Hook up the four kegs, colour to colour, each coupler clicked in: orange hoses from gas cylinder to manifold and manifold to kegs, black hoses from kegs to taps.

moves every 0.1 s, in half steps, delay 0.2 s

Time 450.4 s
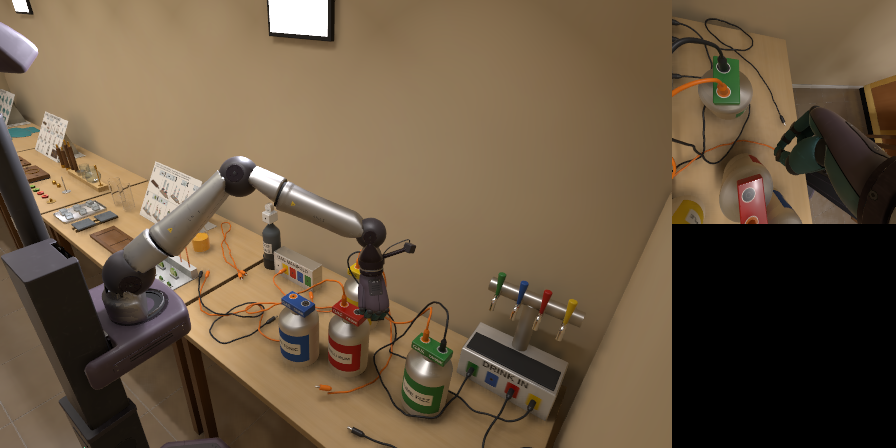C529 R524676453494593536517536408000t517542622i517553624m507545563r490543556l478542551e438589479

Rt498500501i499499501r500498509
Rt499503501i500496500
Rt500504499i501494498m500500501l500500501
Rt501512496i502486495m500500498r500500499l500500499
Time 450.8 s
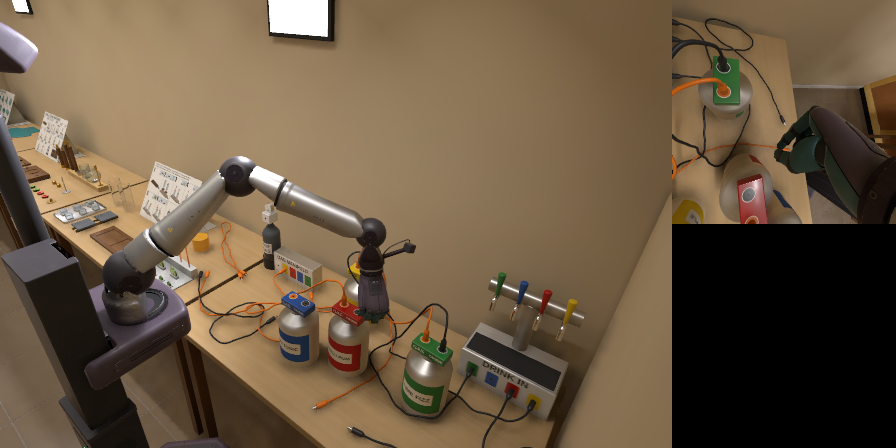C529 R524676453494593536517536408000t515540624i516554626m506543573r490540565l479539559e438589479

Rt501507497i501494498
Rt500490502i499514503m500500499
Rt499467503i497536503m500500501
Rt498455501i497550498r500500501
Rt500458497i499539496l500500501
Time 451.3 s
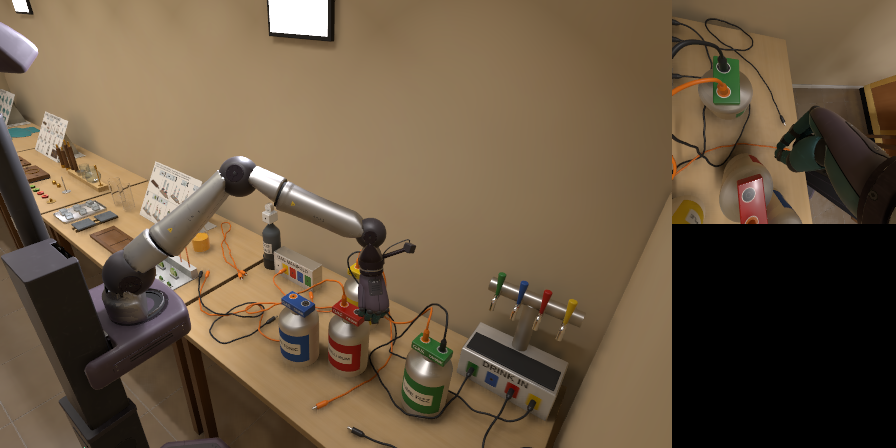C529 R524676453494593536517536408007t515532626i515565628m506544573r490540565l479539559e438589479

Rt501473496i501522496
Ri501508498
Ri501503499
Rt500505501i500497501
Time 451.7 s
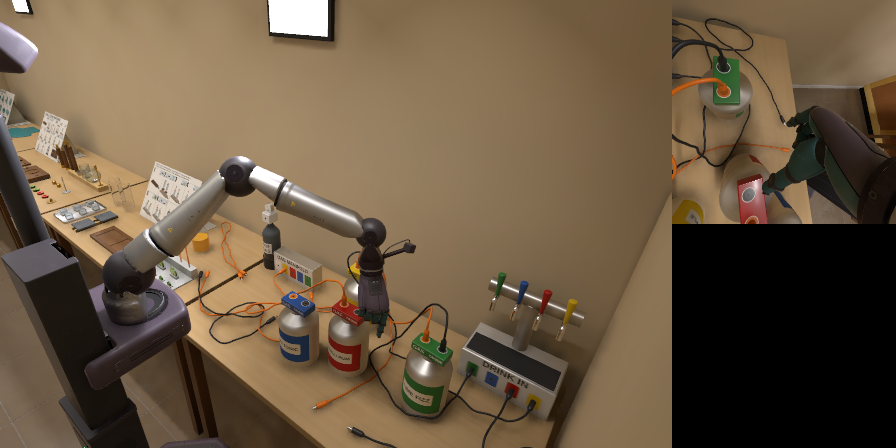C529 R524676453494593536517536408068t515491624i515604624m506544574r490540566l478539559e438589479

R496478499t500515501i500488502
R493452497500496500500t500516498i500488501
R491420496498480498500t500512495i500490500
R487398495496460499500t500510489
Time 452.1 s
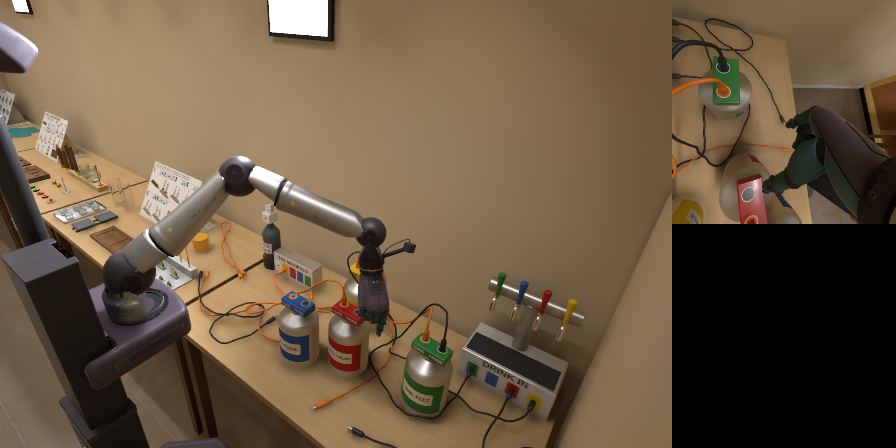C529 R524675453494593536517536408057t515498625i515596627m506544574r490540566l478539560e438589479

R482390493495440497500t501510485i500494490
R480390494493428497500t501512487i500490484
R478402494493422495500t501513492i501490483
R478412494493418495500t501510497i502491490
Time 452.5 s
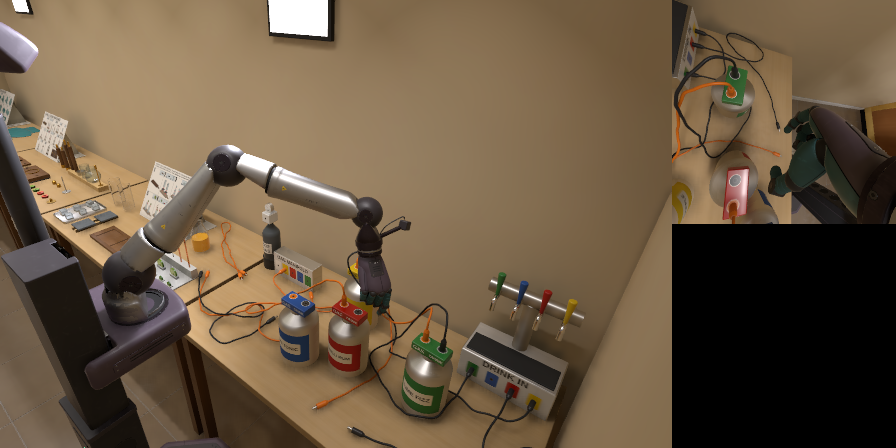C529 R522660452487594532538534414036t516513612i515585622m506544574r490540566l478539560e432582477

R476426495493416493500t501510499i502490496
R476438495494416493500t500503500i501490500
R474452495494416493500t500504500i500495500
R474464493496416491500i500495500
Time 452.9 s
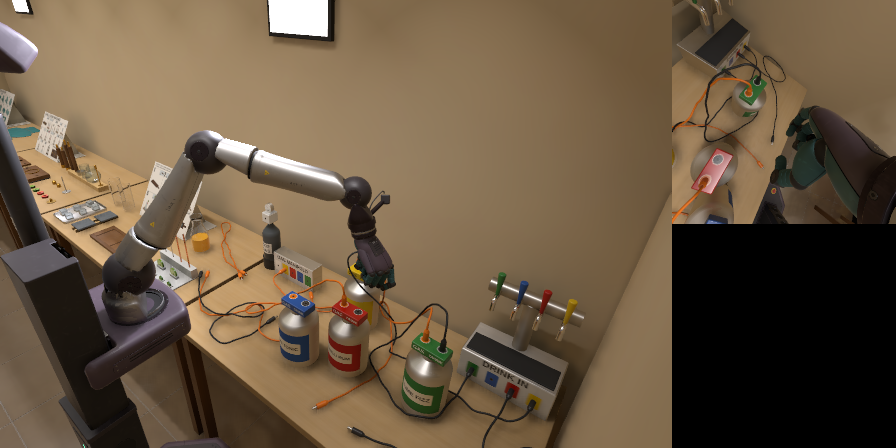C529 R519646451478596519573530439017t517526606i517572608m506544574r490540566l478539560e423572471

R474476493498414490500t500496499i501496498
R474486493498414490500t500496500i500497500
R474498493500414490500t500501500i500498500
R474508493500414490500
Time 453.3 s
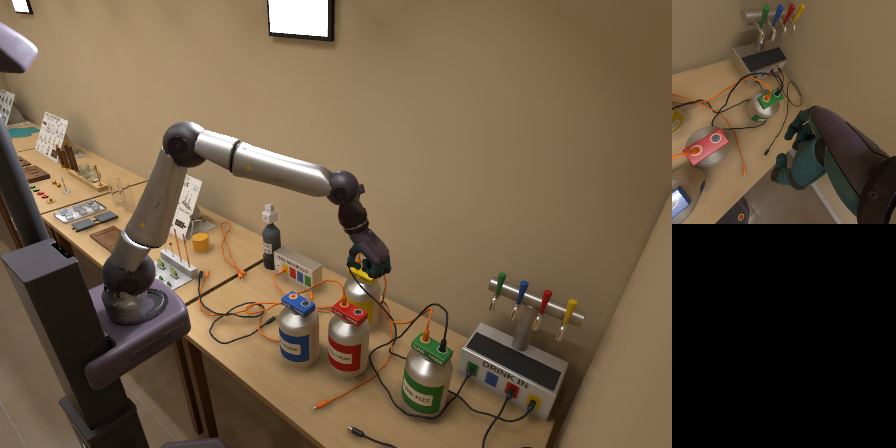C529 R515641450476597506595525479013t517526606i518566607m506544574r490540566l478539560e415564463

R472520493502416489500
R472530492502416491500t501505498i501493497m500500499r500500499l501500499
R472542492504416491500t501501500i500499500m500500501r500500501l501500500
R472552492504414491500
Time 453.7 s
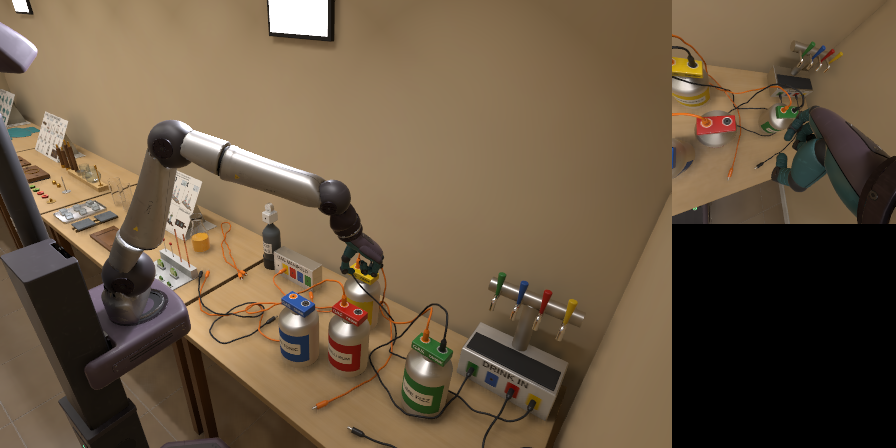C529 R511642449481598496595520525011t517529606i517565608m506544574r490540566l478539560e412561454

R474566491506414491500m500500501r500500501
R474576491507416493500
R474588491509416494500
R476596491509418494500
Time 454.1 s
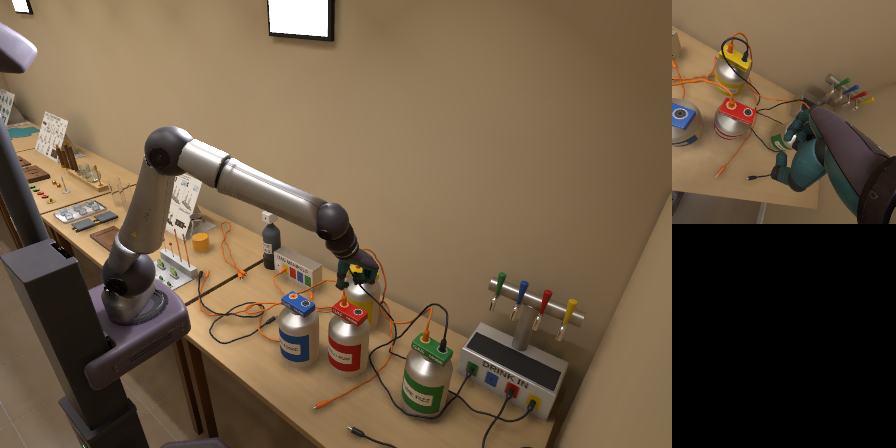C529 R507651447489599490574515566009t518530606i518564608m506543574r490540566l479539560e414562445

R476608491509420494500
R476616491509422496500
R476626493509424496500
R478634492508426498500
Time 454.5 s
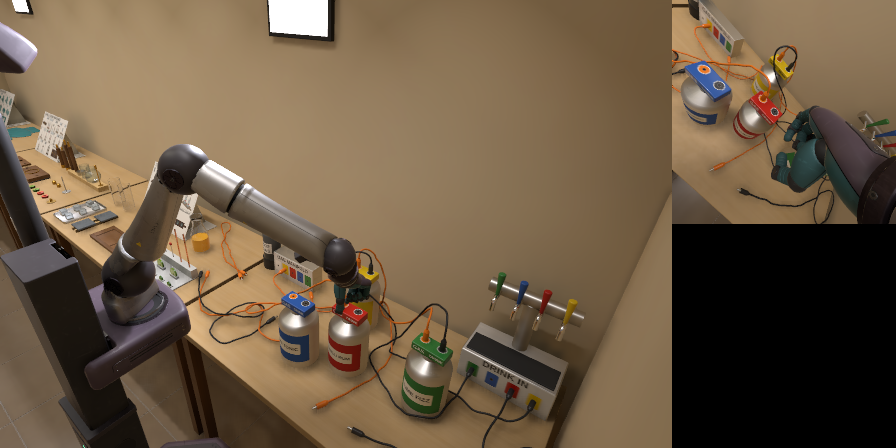C529 R504667446496600491537510592009t518530606i518564608m506543574r490540566l479539560e422568436

R480642492508430498500e583594465
R482646491508432500500
R482652493508436500500
R483656495506440501500
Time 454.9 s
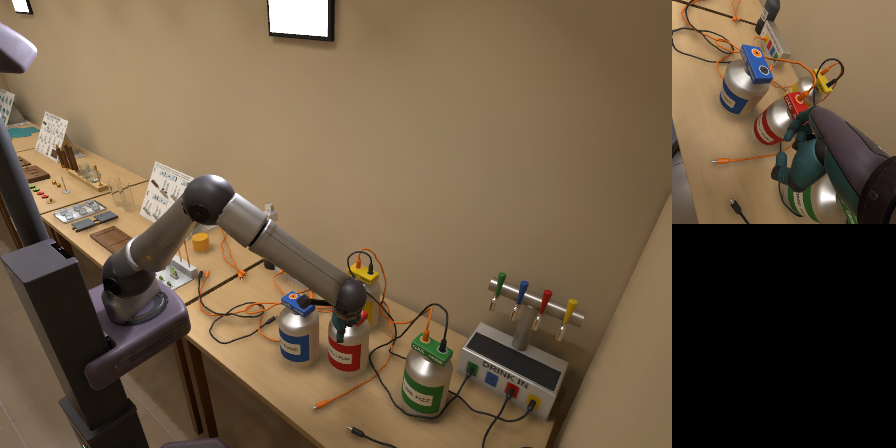C529 R501689445500600495497505600009t518530606i518564608m506543574r490540566l479539560e435581428

R483660495506444501500
R485660497504450501500
R487650497504460501500
R489636498502474500500
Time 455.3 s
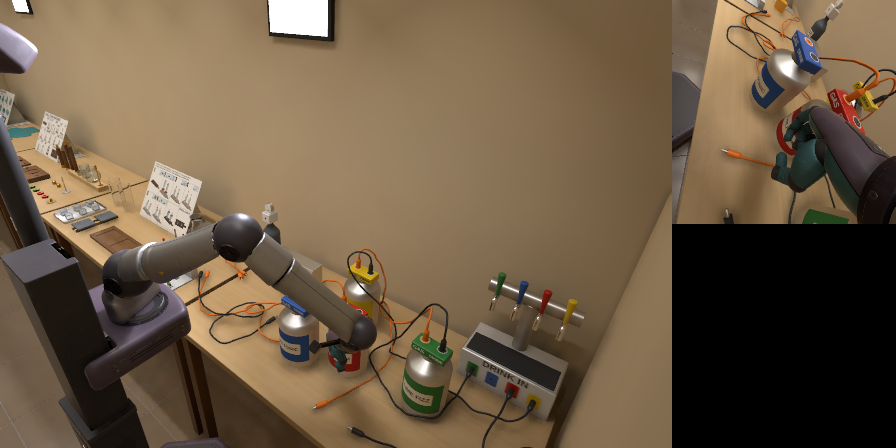C529 R499715444500600499464501593009t518530606i518564608m506543574r490540566l479539560e447600424

R491610498
R494584499500494498500
R496552499
R498526500
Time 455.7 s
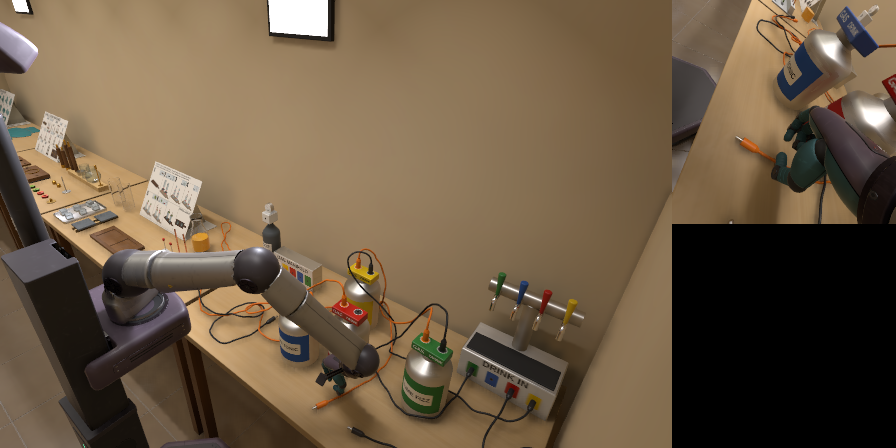C529 R497738444500600500450499587009t518530606i518564608m506543574r490540566l479539560e455622423

hold
hold
hold
R498506500
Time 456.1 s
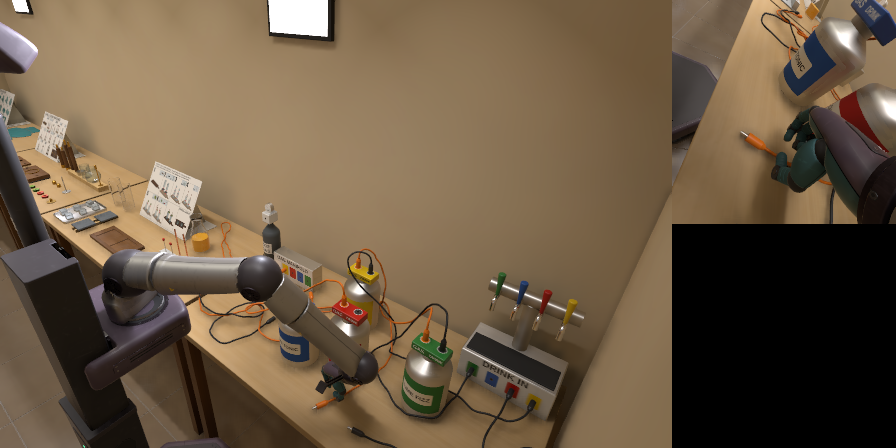C529 R497742444500600500450500586009t518530606i518564608m506543574r490540566l479539560e456625423

R498514500
R498526502
R500532502
R498536502
R498536500e508536509
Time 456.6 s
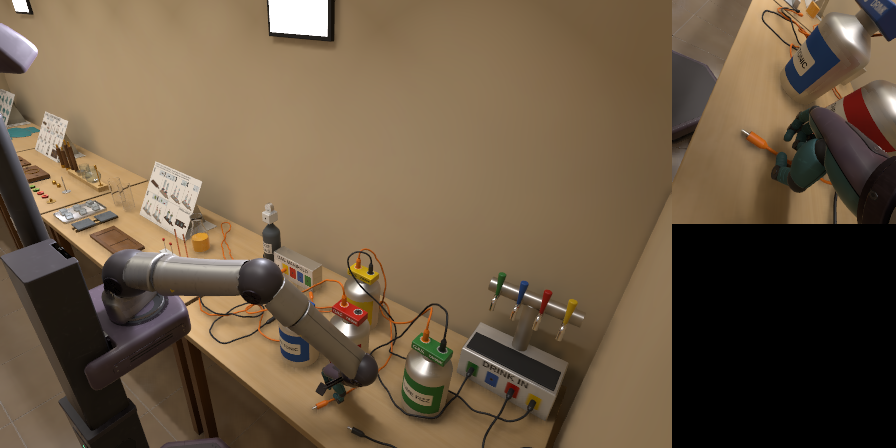C529 R497744444500600500450500586009t518530606i518564608m506543574r490540566l479539560e456627424

R498530500
R498524500
hold
R498506498
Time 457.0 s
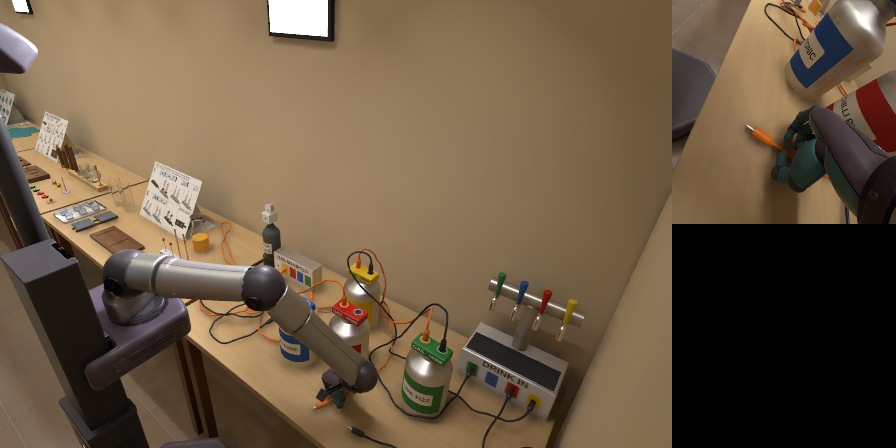C529 R498750444500600500450500586009t518530606i518564608m506543574r490540566l479539560e457632425

hold
hold
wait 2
R498500500
R498504502
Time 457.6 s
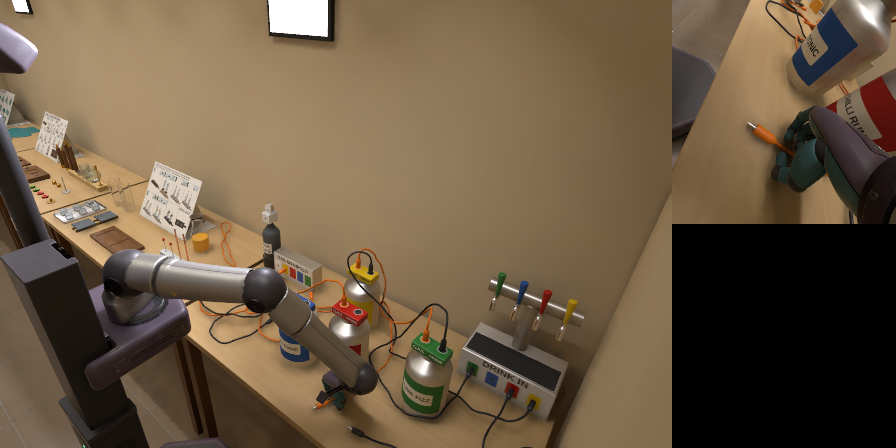C529 R498752444500600500450500586009t518530606i518564608m506543574r490540566l479539560e457634425

R498506502
R498508502
R498506500
R496508501
R496508501
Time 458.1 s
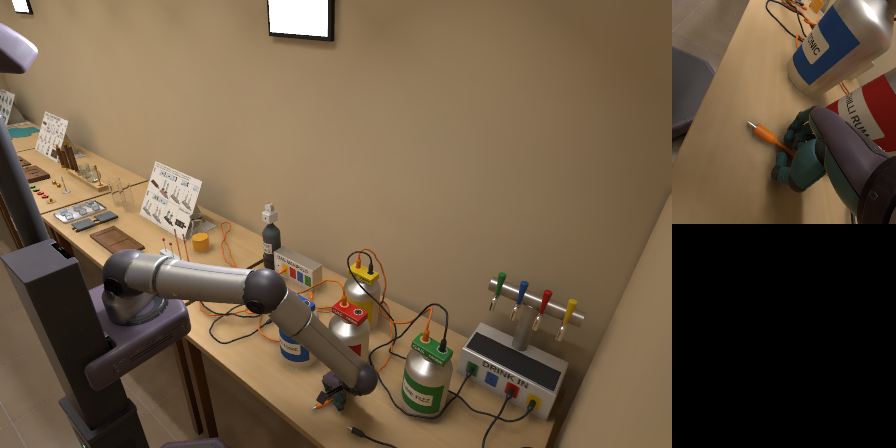C529 R498753444500600500450500586009t518530606i518564608m506543574r490540566l479539560e458635425

R498498500
Ri500501501
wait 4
Rt500502500i500498501
Rt500505500i500495500
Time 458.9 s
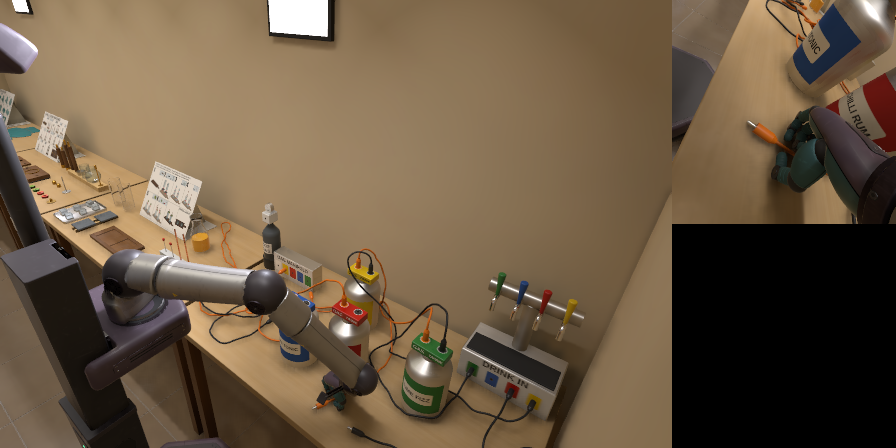C529 R498753444500600500450500586009t518530606i518564608m506543574r490540566l479539560e458635425

hold
R498500498i501495500
Rt500502500i501495500
Ri501495500
Rt500497500i500495500
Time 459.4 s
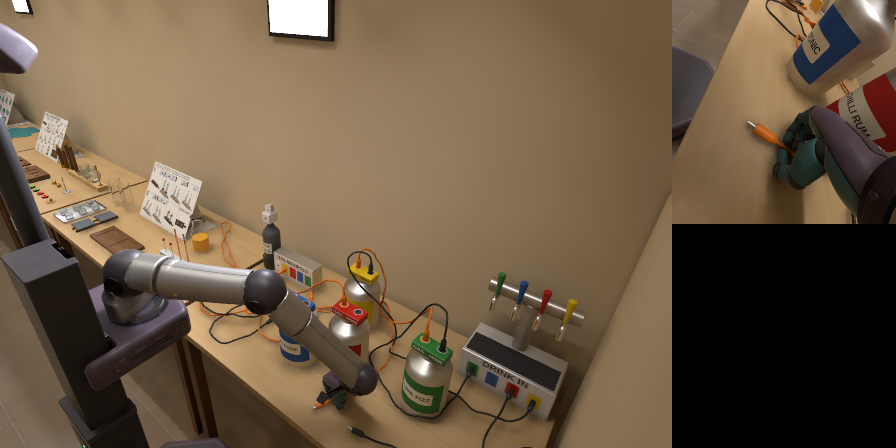C529 R498753445500600500450500586002t518534606i518560608m506543574r490540566l479539560e458635425

Ri500495500
Ri500495500
Ri501496500
Ri501496499
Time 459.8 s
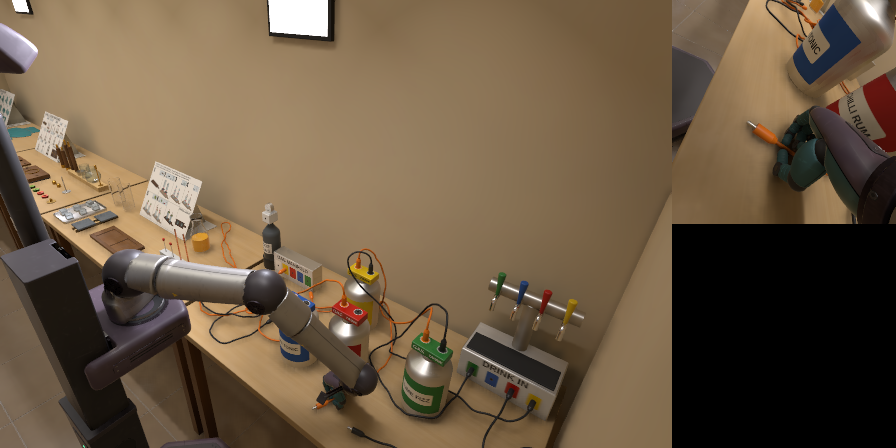C529 R498753444500600500450500586001t518533606i519554608m506543574r490540566l479539560e458635425

R498502498t500501500i500499500
Rt500508497i501494496m500500498r500500498l500500499
Rt501514493i502489492m500500497r500500497l500500497
Rt501517491i503485489m500500497
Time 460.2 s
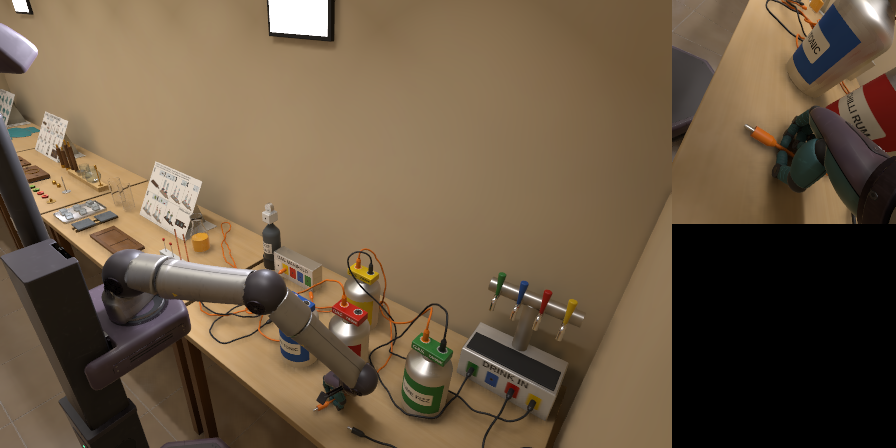C529 R498753444500600500450500586000t518532606i520551608m506543574r490540566l479539560e458635425

Rm500500497r500500497l501500497
R496500501t501516492m500500497r500500497l501501497
Rm500500497
Rm500500497r500500497l500500498
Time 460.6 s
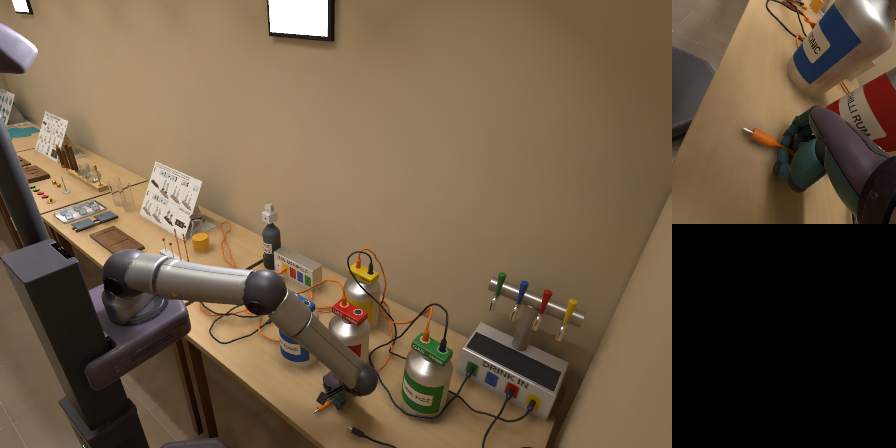C529 R498753444500600500450500586000t518535606i520551607m506543571r490540563l479539557e458635425

Rt501516491m500500497r500500497l500500498
Rm500500497l500500498
R498496500m500500497r500501497l500501498
R500490500
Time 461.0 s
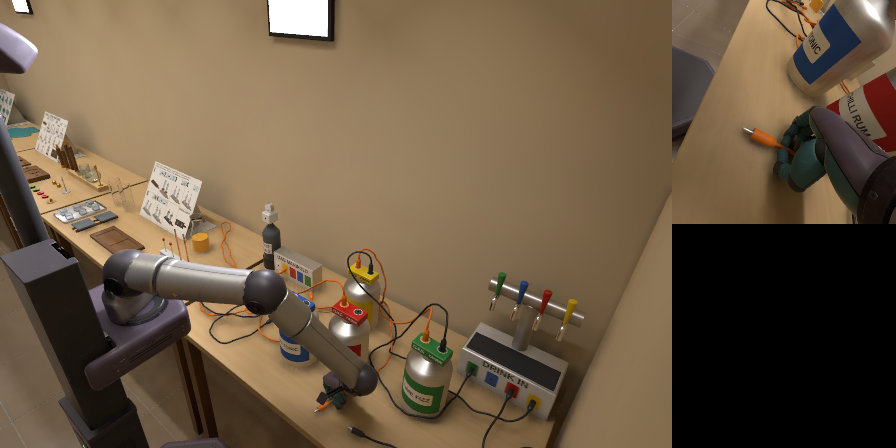C529 R498753444500600500450500586000t518535606i520551607m506544567r490540559l479540553e458635425

R500482500m500501498l500501499
R504470497r500501499l500501499
R505458497
R509446496m500501499r500502499
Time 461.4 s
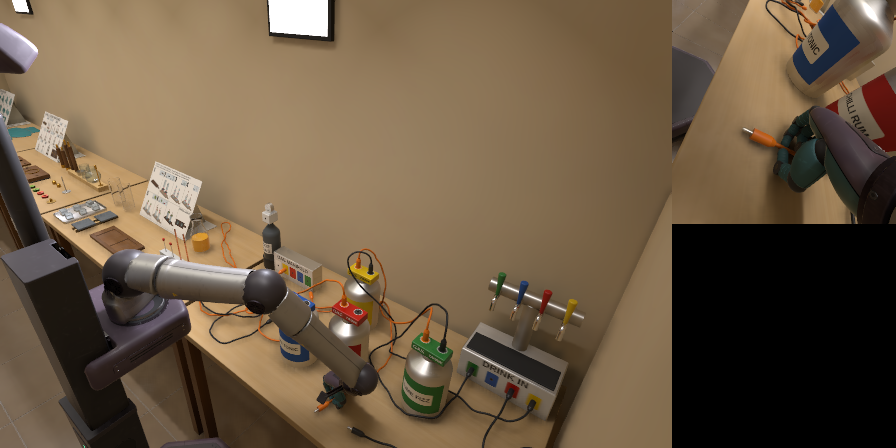C529 R498752444500600500450500586000t518535606i519551607m506544564r490541557l479541552e458634425

R507440496500502500500
R509440496
R507448496
R505458497r499501500
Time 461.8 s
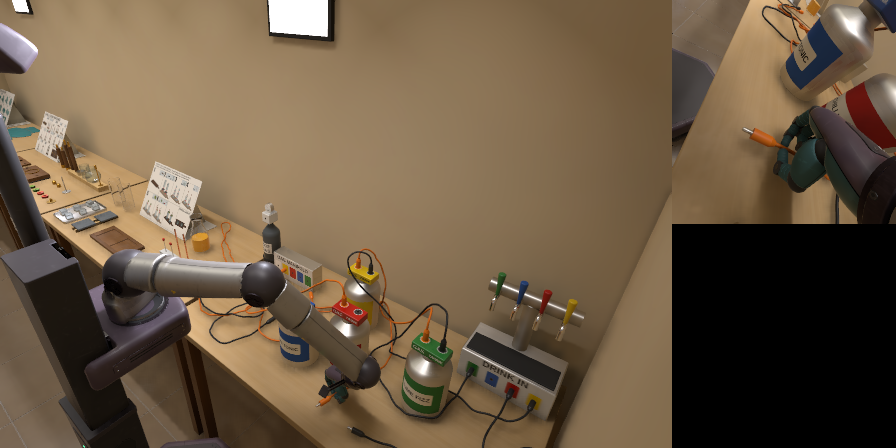C529 R499745444500600500450500586000t518535606i519551607m506545563r490542556l478541551e457629425

R504468497
hold
hold
R498496500
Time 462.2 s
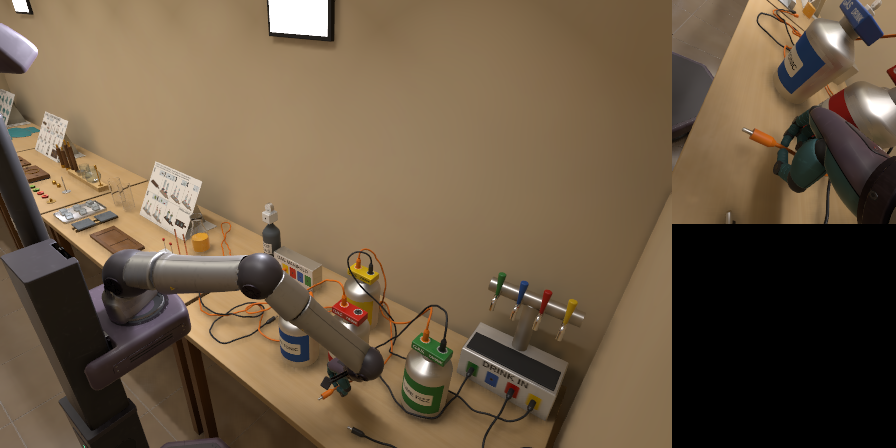C529 R501737443500600500450500587000t518535606i519551607m506545563r490543556l478541551e456623424

hold
hold
R504484499
R512470498
R522446498500502500500
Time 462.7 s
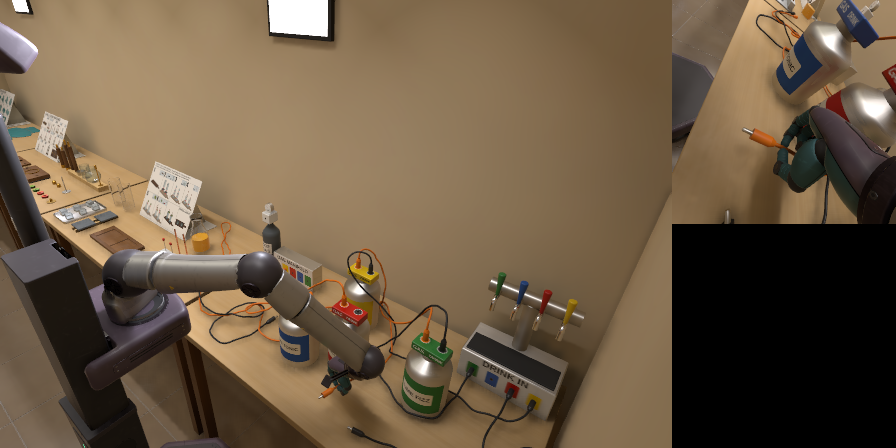C529 R501737443500600500450500587000t518535606i519551607m506545563r490543556l478541551e456623424

R530430498500504502500
R539408500502506502500
R547394502502508502500
R547384509504512501500
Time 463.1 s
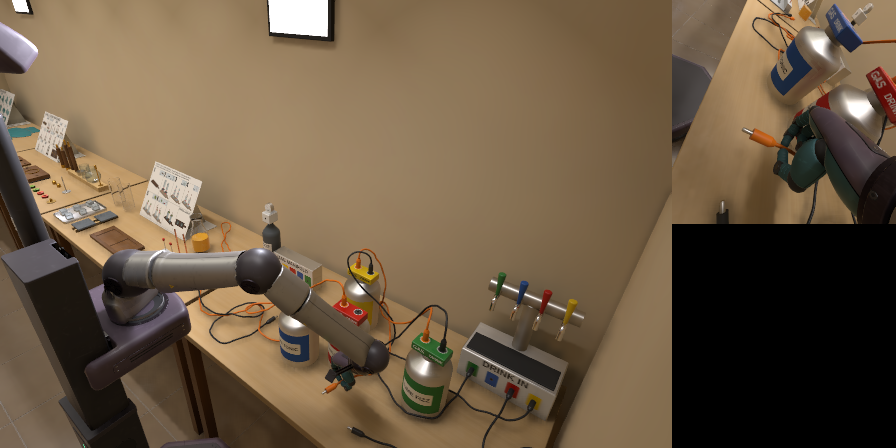C529 R504730443500600500451500587000t518535606i519551607m506545563r490543556l478541551e455620425

R544380515504514501500
R538378527504516501500
R536378535506518501500
R535380542508522500500
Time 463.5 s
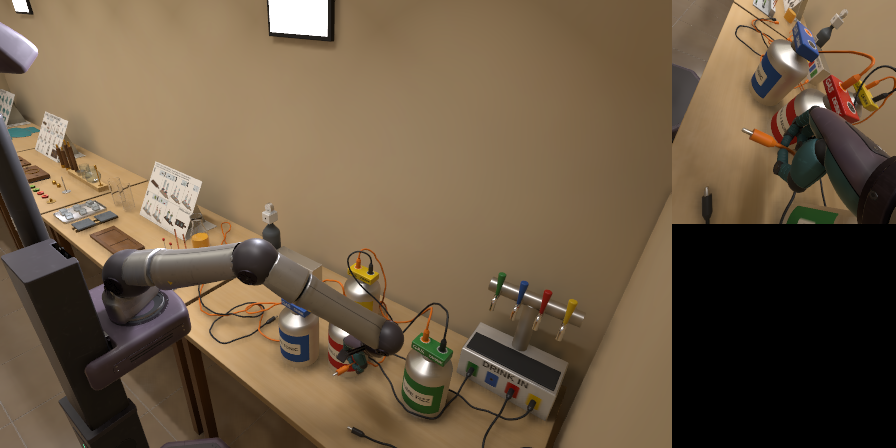C529 R512713444499600502456498590000t518535606i519551607m506545563r490543556l478541551e454614426

R533384542510526498500
R531394541509526496500
R528408539509526496500
R523428532507522496500e488468511
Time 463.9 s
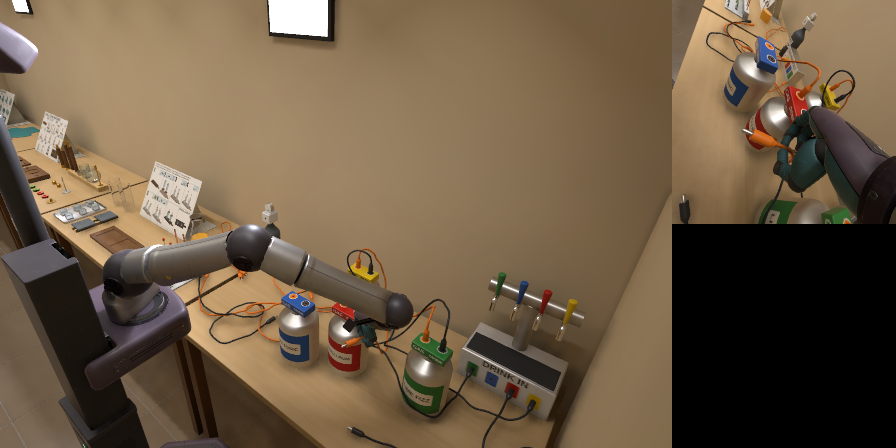C529 R518693450499600506467494594000t518535606i519551607m506545563r490543556l478541551e452607427

R517446525505518497500e490474510
R509466514e493484507
Re496492503
hold
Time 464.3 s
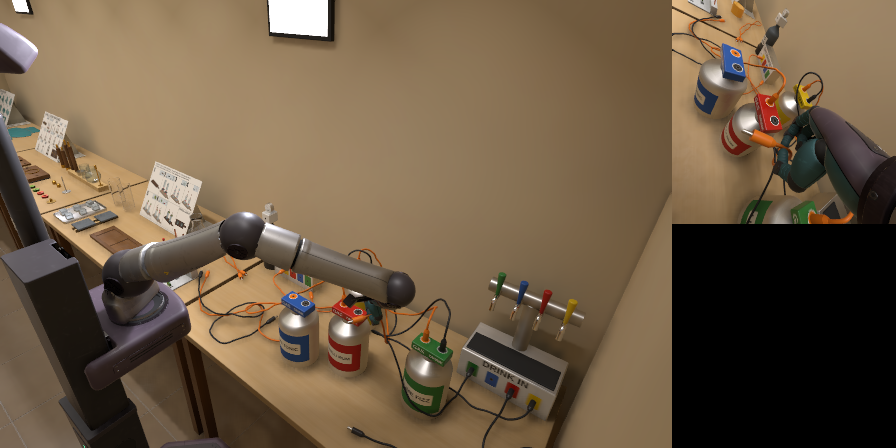C529 R523680457502599510480491598000t518535606i519551607m506545563r490543556l478541551e449600429

R498496500502500500500
hold
hold
hold
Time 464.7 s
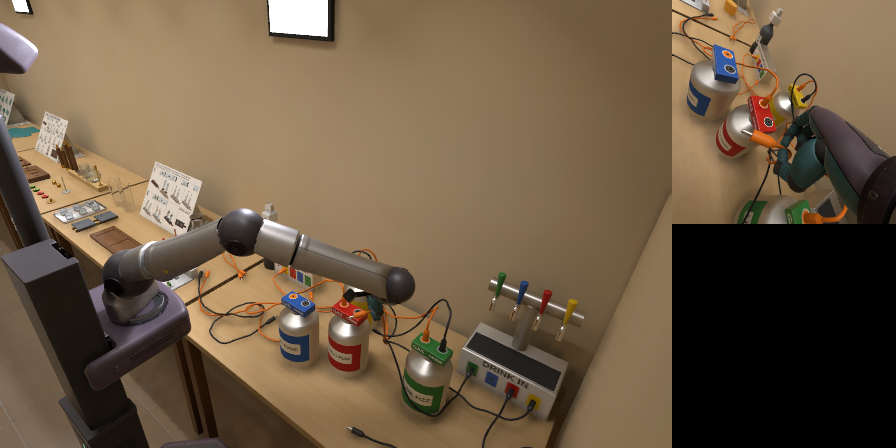C529 R524679457503599510481490598000t518535606i519551607m506545563r490543556l478541551e449600429

R500488510502504498500
R503478524504510497500
R505464544507518496500
R504456560508524498500
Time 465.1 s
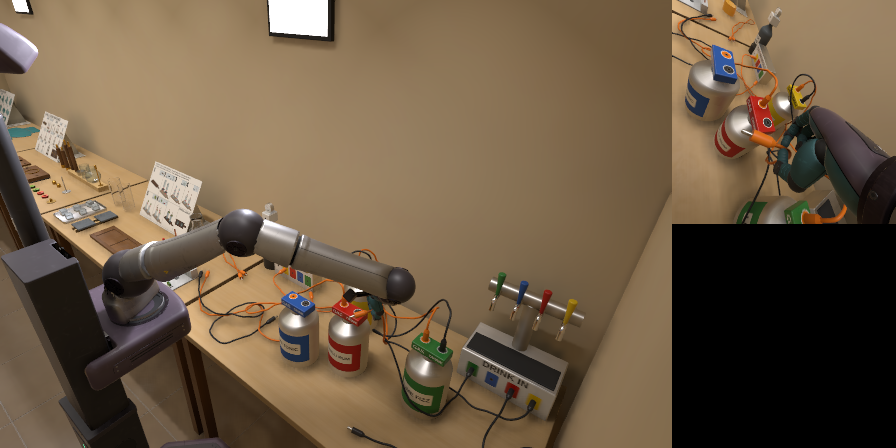C529 R524678458503599511482489598000t518535606i519551607m506545563r490543556l478541551e449600429

R500452582505532497500
R496456601502540498500
R487468617496546503500
R476482623494550509500
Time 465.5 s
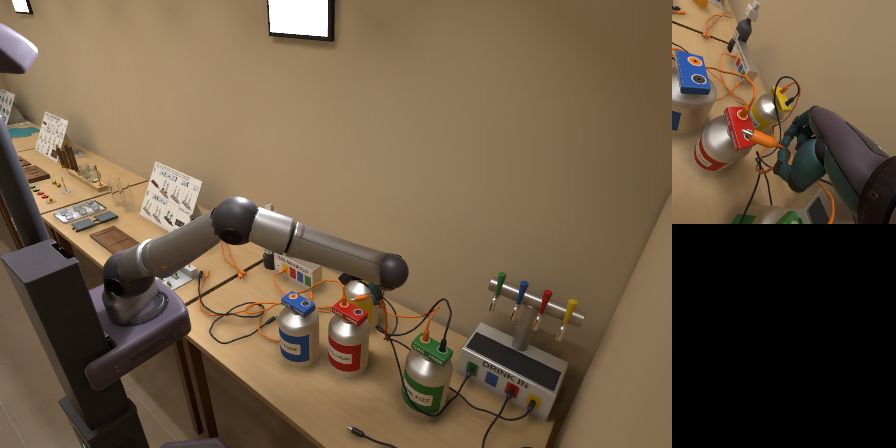C529 R525672468506599514496486599000t518535606i519551607m506545563r490543556l478541551e446594431

R468492623493550516500
R458496621491550518500
R446496615493546518500
R433498610493542516500
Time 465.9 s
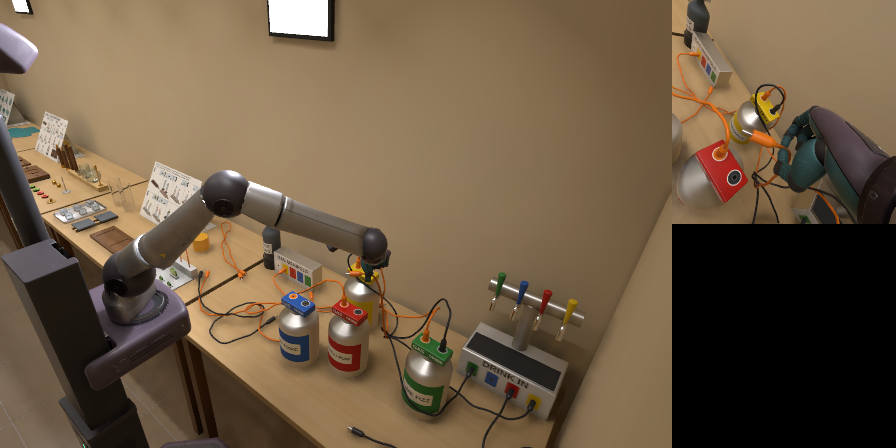C529 R522669488503600509524490597000t518535606i519551607m506545563r490543556l478541551e440583441

R421508600494536509500
R411522594493530504500
R408538586493524497500
R406552581493520495500
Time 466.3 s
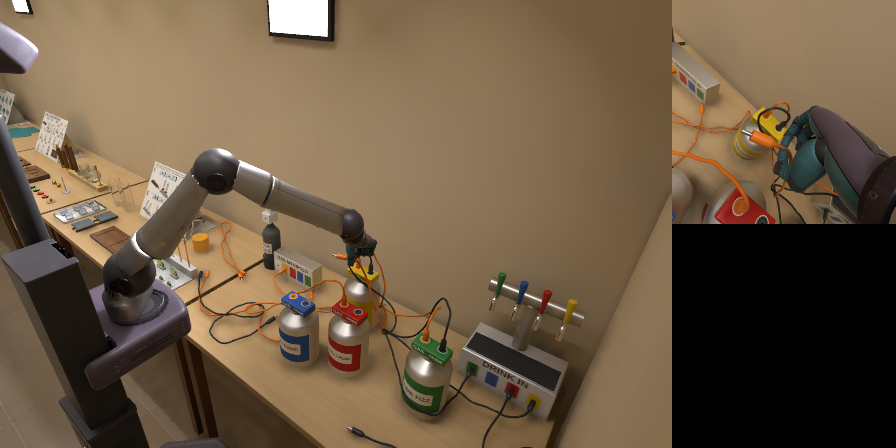C529 R512670505496600506546497589000t518535606i519551607m506545563r490543556l478541551e433576452

R409564576493518493500
R411572571493518493500
R414580569495518495500
R417584562497516496500
